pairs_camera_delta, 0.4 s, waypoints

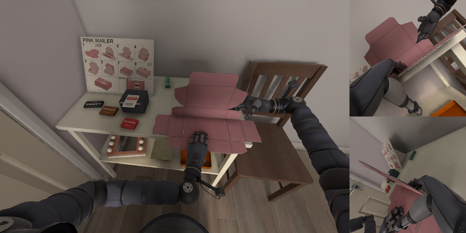R 270 -31 585, -89 41 -19, -40 -52 75, 96, tips 15 -12 123, 21 105 124, 4 107 125, -12 108 121, -28 105 102. L 124 139 618, 23 -5 97, -21 97 10, 96, tips 15 12 123, 21 -107 124, 4 -108 125, -12 -106 122, -28 -104 102. Base. Head 6 47. Camera 1272, 0 -68 -73

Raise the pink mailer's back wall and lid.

R: position x=+7 y=+32 z=+15 rotation rx=+24.1 ry=-3.2 rz=-36.6 thumb thumb_x=+0 thumb_y=+0 thumb_z=+0 index index_x=+1 index_y=+0 index_z=+0 middle middle_x=-1 middle_y=-3 middle_z=+1 ring ring_x=-1 ring_y=-2 ring_z=+1 little little_x=+0 little_y=+0 little_z=+0 | L: position x=-1 y=+9 z=+8 rotation rx=-2.3 ry=-0.6 rz=+0.8 grip=-6 thumb thumb_x=+0 thumb_y=+0 thumb_z=+0 index index_x=+0 index_y=+14 index_z=+4 middle middle_x=+1 middle_y=+16 middle_z=+2 ring ring_x=+1 ring_y=+5 ring_z=+2 | base forward=+0 left=+0 turn_left=+0.0 | head pan=-0.1 tilt=+0.0
